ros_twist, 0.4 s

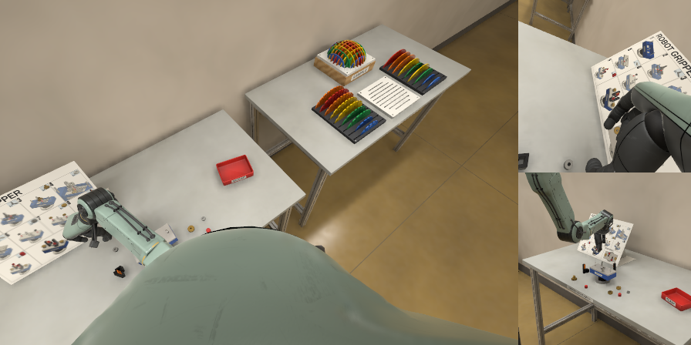R 441 514 138, 0 0 -100, 8 100 0, 33, tips 23 22 142, 20 96 146, 8 53 89, -13 49 80. Base. Camera 98 -10 988, 53 -8 -85, -15 -99 0

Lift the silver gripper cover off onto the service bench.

twist: {linear: {x: 0.000, y: 0.000, z: 0.000}, angular: {x: 0.00, y: 0.00, z: 0.00}}
gripper: {position: 0.083}
thumb: {thumb_x: -0.006, thumb_y: -0.046, thumb_z: -0.004}
index: {index_x: 0.000, index_y: 0.033, index_z: -0.006}
middle: {middle_x: 0.000, middle_y: 0.000, middle_z: 0.000}
ring: {ring_x: 0.000, ring_y: 0.000, ring_z: 0.000}
cmd_vel: {linear: {x: 0.000, y: 0.000}, angular: {z: 0.000}}
